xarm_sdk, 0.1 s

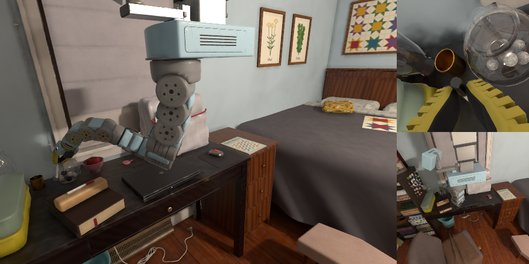R 463 -568 153, 42 -59 -69, -91 -23 -35, 7. Base. Camera 470 586 596, -57 -76 -32, -79 61 -3
arm.set_servo_cartesian([463.1, -568.1, 153.4, -153.2, -39.0, -93.3])
arm.set_gripper_position(62)
base.move(0.0, 0.0, 0.0)

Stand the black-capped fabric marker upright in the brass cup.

arm.set_servo_cartesian([499.3, -577.0, 157.4, -163.4, -43.2, -83.6])
arm.set_gripper_position(12)
base.move(0.1, 0.0, 0.0)
